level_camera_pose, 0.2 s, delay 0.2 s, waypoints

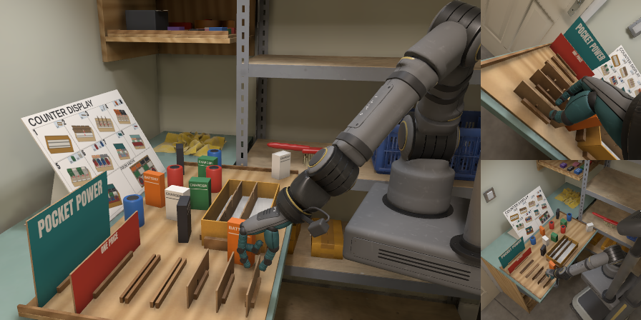R 28 399 615, -7 100 2, -97 -8 22, 6, tips 13 26 104, 13 53 106, 6 36 62. Base. Camera 461, 0 32 95, 100 -1 0
R507600404493600502403492522006t500500500i500500500m500500500 B500500500

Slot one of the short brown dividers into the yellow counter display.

R507604404493600502403493522000t500507500i501490500 B500499500
